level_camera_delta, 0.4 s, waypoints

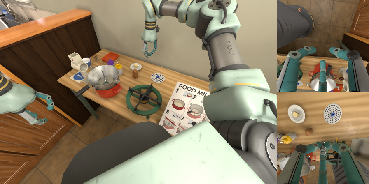R 65 353 592, 1 100 0, 41 -1 -91, 10, tips 0 -12 146, 11 6 146, -12 7 146. L -373 356 165, 0 100 -1, -99 0 -13, 43, tips 0 30 146, 25 -15 146, -26 -15 147. Base. Head -24 52. Camera 604, 0 79 61, 100 0 0

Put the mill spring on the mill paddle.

R500499499500500500490t500507497i490496495m512494493 L500500499500500500499t500500500i500500500m500500500 B554520526
